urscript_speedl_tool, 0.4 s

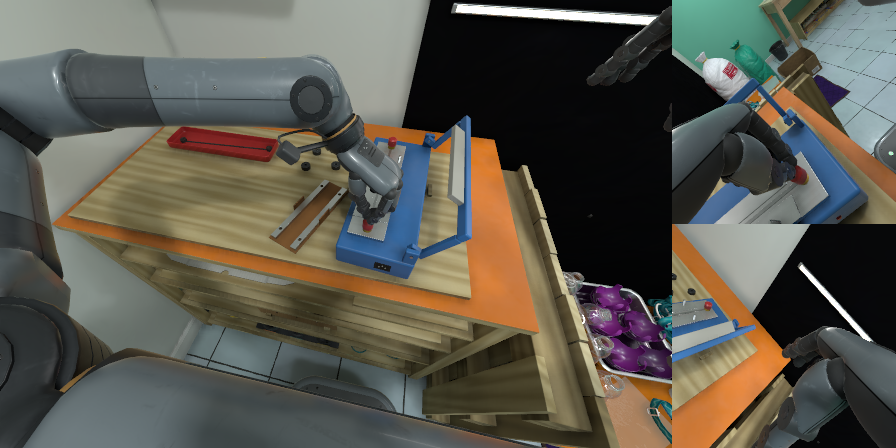R 389 161 330, 0 100 0, -7 0 100, 96, tips 17 -13 122, 29 106 123, 6 107 125, -18 107 121. L 60 353 289, 0 100 0, -92 0 39, 0, tips 17 -43 123, 24 -53 125, 6 -49 124, -13 -41 63. Base. Camera 481, 0 80 60, 100 0 0

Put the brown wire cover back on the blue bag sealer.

speedl(in_tool([0.000, 0.000, 0.000, 0.00, 0.00, 0.00]), a=5) # right
rq_move(0) # right
set_thumb([0.000, 0.000, 0.000]) # right
set_index([0.000, 0.000, 0.000]) # right
set_middle([0.000, 0.000, 0.000]) # right
set_ring([0.000, 0.000, 0.000]) # right
speedl(in_tool([-0.034, 0.108, -0.048, 0.00, 0.00, 0.13]), a=5) # left
rq_move(69) # left
set_thumb([-0.003, 0.138, 0.012]) # left
set_index([0.010, -0.123, 0.006]) # left
set_middle([0.000, -0.129, 0.008]) # left
set_ring([0.000, 0.002, 0.009]) # left
set_base([0.000, 0.000, 0.000])
